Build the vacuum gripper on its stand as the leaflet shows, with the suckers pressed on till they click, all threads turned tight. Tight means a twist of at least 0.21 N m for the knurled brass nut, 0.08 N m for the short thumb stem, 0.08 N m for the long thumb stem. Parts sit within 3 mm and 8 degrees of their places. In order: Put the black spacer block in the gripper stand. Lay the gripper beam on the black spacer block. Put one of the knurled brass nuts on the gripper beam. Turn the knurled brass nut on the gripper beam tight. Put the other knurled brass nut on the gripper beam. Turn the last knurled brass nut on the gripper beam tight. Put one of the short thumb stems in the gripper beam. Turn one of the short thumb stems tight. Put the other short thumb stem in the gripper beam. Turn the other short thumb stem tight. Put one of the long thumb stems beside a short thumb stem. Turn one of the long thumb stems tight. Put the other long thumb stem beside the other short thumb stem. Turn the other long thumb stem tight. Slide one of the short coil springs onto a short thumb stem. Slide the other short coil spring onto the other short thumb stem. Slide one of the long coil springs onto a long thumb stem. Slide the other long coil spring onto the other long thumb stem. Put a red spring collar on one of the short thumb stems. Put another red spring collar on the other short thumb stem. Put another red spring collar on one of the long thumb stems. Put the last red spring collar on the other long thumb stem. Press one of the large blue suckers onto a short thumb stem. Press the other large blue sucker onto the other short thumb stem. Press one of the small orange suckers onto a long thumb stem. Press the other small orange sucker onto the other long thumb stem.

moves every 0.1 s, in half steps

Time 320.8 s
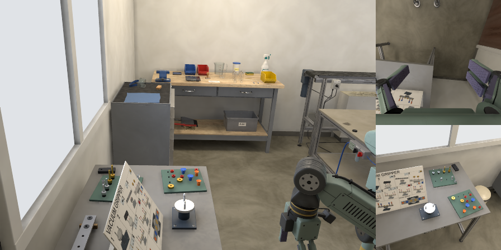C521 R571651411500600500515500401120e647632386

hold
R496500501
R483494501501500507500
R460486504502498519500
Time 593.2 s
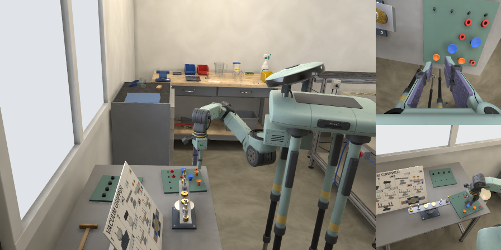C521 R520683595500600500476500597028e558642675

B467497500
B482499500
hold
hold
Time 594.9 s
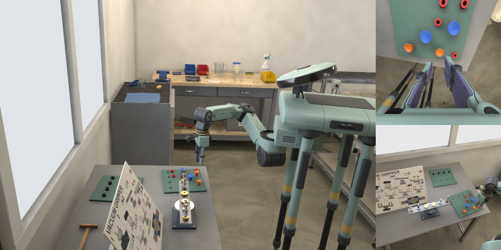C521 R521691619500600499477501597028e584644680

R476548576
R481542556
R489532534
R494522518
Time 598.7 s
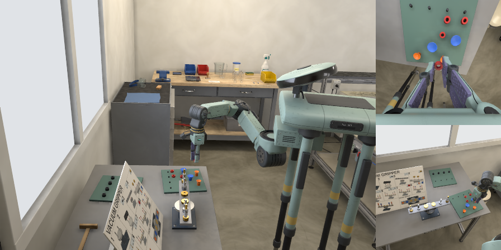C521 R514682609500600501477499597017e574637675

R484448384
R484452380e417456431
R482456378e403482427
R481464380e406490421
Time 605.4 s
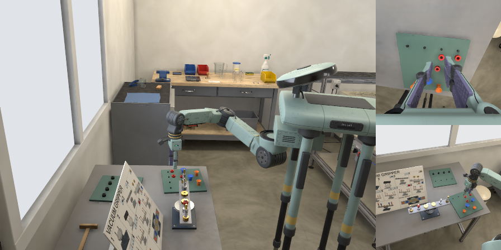C521 R488694611500600499477501597027e555647668

R498550520
R498532507
R500514503
hold
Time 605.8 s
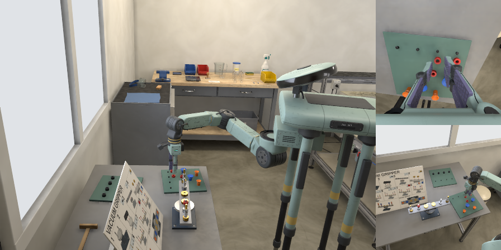C521 R487700612500600500477500597027e556651670

hold
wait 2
R500510497
R499522496
R499532496
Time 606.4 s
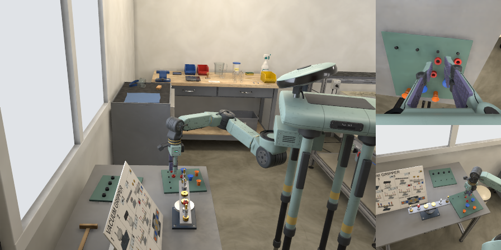C521 R487701612500600500477500597027e556652670

R499532498
R500526500
R500518500
R500510500
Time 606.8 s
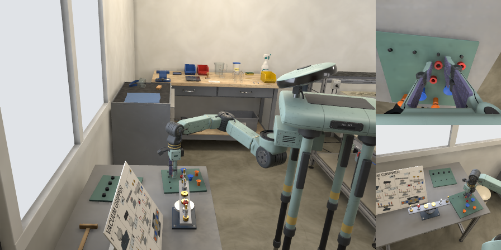C521 R487707612500600500477500597027e556655670

hold
hold
R500498500500500500473
hold
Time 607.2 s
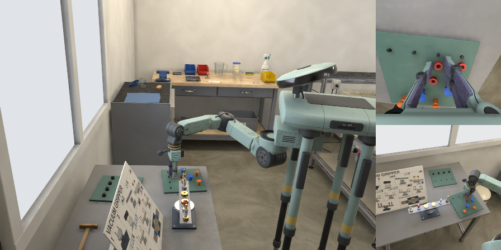C521 R487707612500600500477500597026e556655670

hold
hold
hold
hold
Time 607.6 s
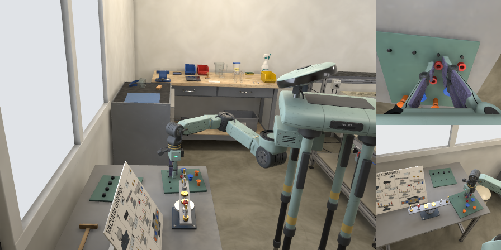C521 R487707612500600500477500597017e556655670

hold
hold
R500488500
R500472500
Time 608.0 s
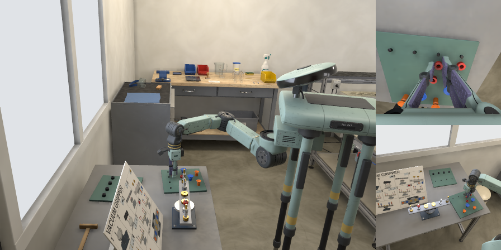C521 R487707612500600500477500597017e556655670

R502446493
R503424482
R509404460
R514398438
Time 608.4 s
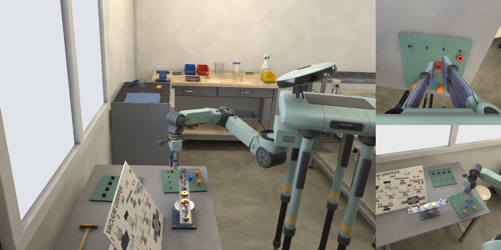C521 R488689606500600500477500597017e554647668

R516402418
R519412405e460450447
R523422397
R525432393
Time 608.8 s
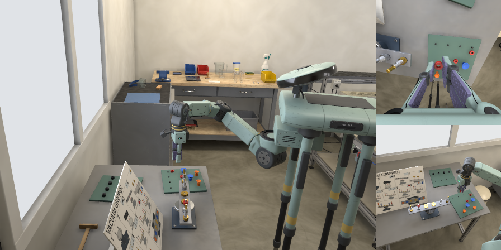C521 R493671586500600500477500597017e547635657

R526440385
R525450380
R524464386
R523478394
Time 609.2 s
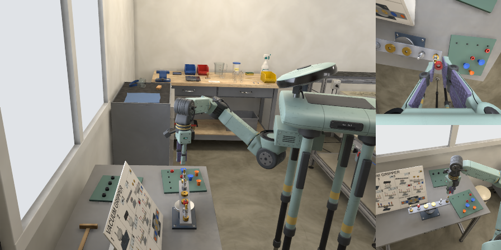C521 R498661562500600500477500597017e539626641

R517498415
R513514436
R507520464
R505522483
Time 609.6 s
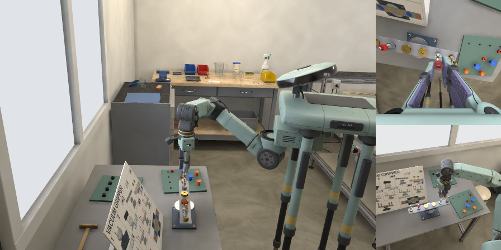C521 R501664550500600500477500597017e535624631

R502514496
hold
hold
hold
hold
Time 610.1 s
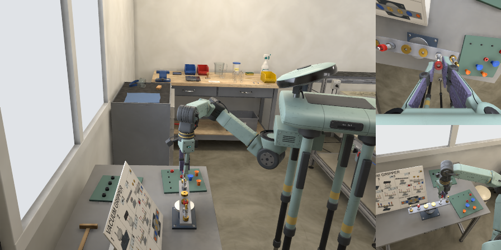C521 R501665550500600500477500597017e535624632

R500520500
R500540500
R498544501
R498536501
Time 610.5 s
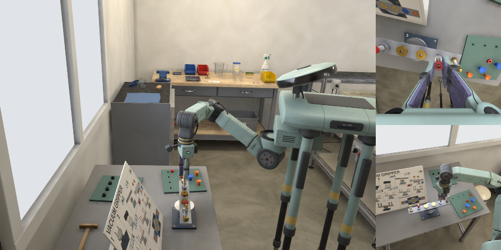C521 R501672550500600500477500597017e534627633

R500530500
R500530500
R500520500
hold
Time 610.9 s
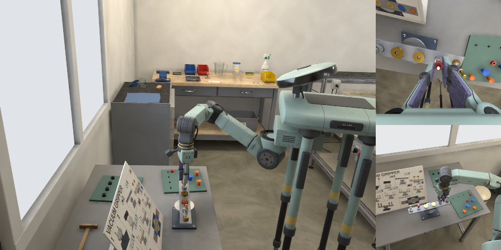C521 R501677550500600500477500597017e533629634

hold
hold
R500500500500500500510
hold
hold
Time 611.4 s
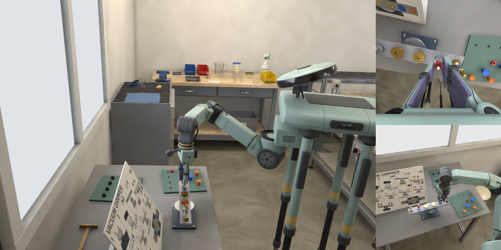C521 R501677550500600500477500597021e533629634

hold
hold
hold
R500488500
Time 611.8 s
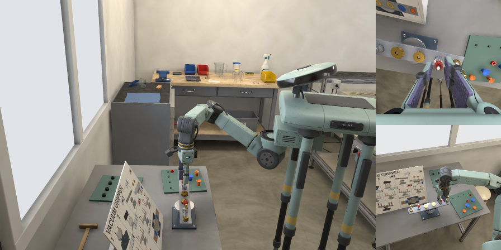C521 R501677550500600500477500597027e533629634

R498472501e501496494
R498452507
R497440518
R491444540500502500500
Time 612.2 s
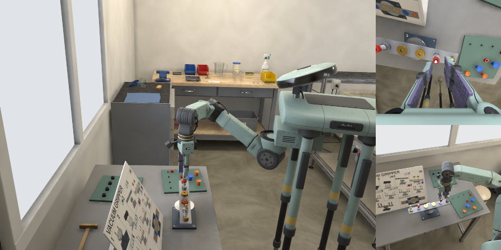C521 R500668552500600500477500597027e534626634

R486460565
R479486596502502499500
R476508614502502499500
R475528625500504500500
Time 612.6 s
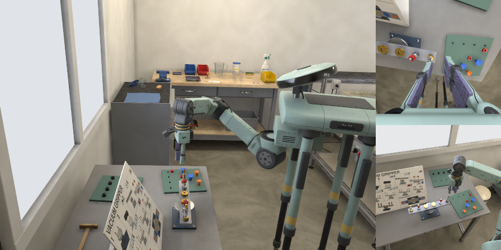C521 R496665573500600500478500598027e541627645

R473540624
R474548621
R475556620502502499500
R476564614503504500500
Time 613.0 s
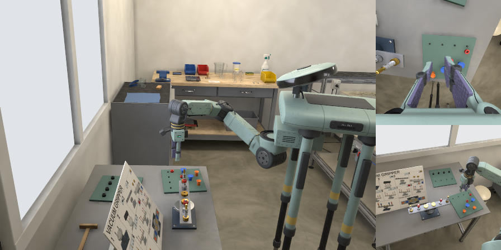C521 R491673595500600499480501598027e550636660

R475570612503504500500
R477574606e533554545
R480574593500502500500
R485572574
